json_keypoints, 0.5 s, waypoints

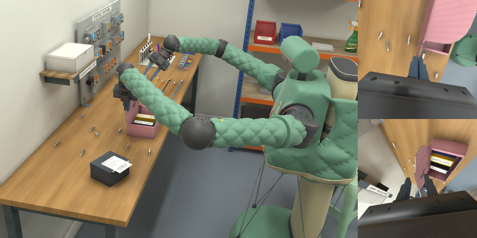R 799 -128 230, 47 53 -71, -81 -6 -58, 34. L 846 148 172, 5 -29 -96, -100 1 -5, 2. Base. Camera 459 1755 990, 8 -88 -46, -99 -12 6
{"right": {"points": [742.5, -191.7, 315.3, 820.7, -126.8, 246.1, 777.0, -130.0, 214.7]}, "left": {"points": [839.7, 182.3, 286.4, 834.6, 147.9, 171.1, 856.4, 147.7, 172.2]}, "base": [0.0, 0.0, 0.000]}

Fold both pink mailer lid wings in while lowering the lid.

{"right": {"points": [795.1, -186.6, 336.7, 848.7, -140.0, 236.3, 796.7, -142.1, 222.1]}, "left": {"points": [839.8, 182.9, 285.7, 835.2, 148.0, 170.5, 855.3, 147.8, 171.5]}}
